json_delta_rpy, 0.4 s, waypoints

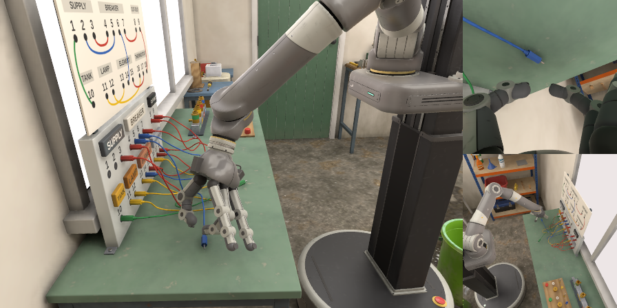R 671 382 57, 33 42 -84, -67 73 10, 29, tips 0 -27 157, 30 123 158, 0 25 160, -30 125 157. Camera 623 925 479, -5 -91 -41, -100 8 -4

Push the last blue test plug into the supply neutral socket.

{"arm": {"position": {"x": -6.8, "y": -4.9, "z": -1.4}, "rotation": {"roll": -0.5, "pitch": -0.6, "yaw": 29.1}, "grip": 0.15, "thumb": {"thumb_x": 0.0, "thumb_y": 2.2, "thumb_z": 1.1}, "index": {"index_x": 0.0, "index_y": 2.1, "index_z": -2.1}, "middle": {"middle_x": 0.0, "middle_y": -2.8, "middle_z": -0.1}, "ring": {"ring_x": 0.0, "ring_y": 0.6, "ring_z": 0.0}}}
